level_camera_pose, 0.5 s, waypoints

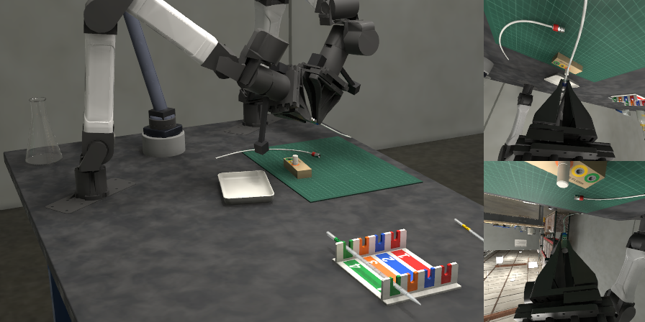R 124 471 1670, 66 43 62, -75 27 61, 11. L 156 480 1701, -45 81 -38, 67 2 -74, 8. Camera 581, -1 32 95, 100 2 0
R531618668566543562425527561011 L539620675455581462567502426008

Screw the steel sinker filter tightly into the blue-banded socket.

R531618668566543562476434571009 L539620675455581462567503426000
